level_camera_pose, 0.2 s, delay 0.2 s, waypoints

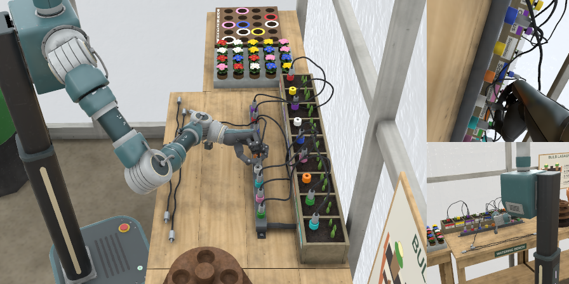R 110 1113 1139, 49 31 -81, 87 -11 48, 2, tips 15 35 106, 18 58 107, 6 45 63, -10 43 56, -22 42 51. Base. Camera 1192, -2 67 74, 100 3 0
R527778535549531419587489548002t500500500i500500500m500500500r500500500l500500500 B500500500

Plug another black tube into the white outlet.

R527778535549532419587489548000t503509496i502491496m500500499l500500499
